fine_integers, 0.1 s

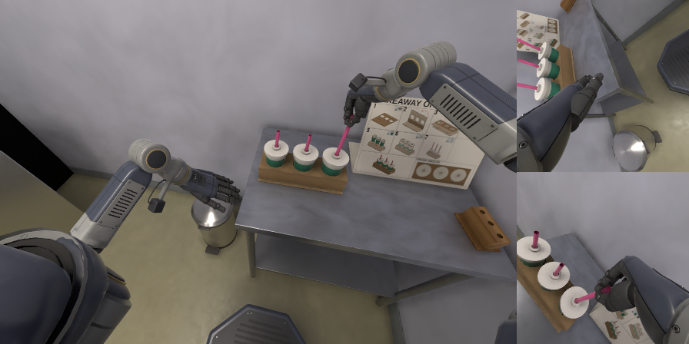R 659 -139 279, 1 1 -100, 93 37 1, 0, tips 15 39 124, 21 49 125, 4 58 126, -13 49 122, -28 51 109. L 404 251 102, 11 22 -97, -25 95 19, 29, tips 56 -104 74, 27 -143 97, 5 -153 101, -18 -145 97, -40 -123 85. Base. Camera 109 17 648, 63 14 -77, 21 -98 0
65863,-13861,27907,17554,25951,191,0,1492,3859,12398,2100,4910,12463,373,5777,12556,-1273,4870,12163,-2805,5079,10907,40450,25112,10170,-3664,29668,3088,2937,5555,-10382,7406,2698,-14296,9671,472,-15342,10149,-1754,-14522,9739,-3977,-12293,8544,0,0,0

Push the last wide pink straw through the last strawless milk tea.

65786,-13840,23409,17555,25949,205,0,1337,4694,12106,2006,4506,12303,435,5076,12254,-1269,4915,12155,-2783,5140,10903,40459,25103,10150,-3663,29666,3096,2942,5564,-10376,7408,2709,-14266,9753,466,-15284,10175,-1745,-14464,9674,-3972,-12292,8546,-14,-7,0
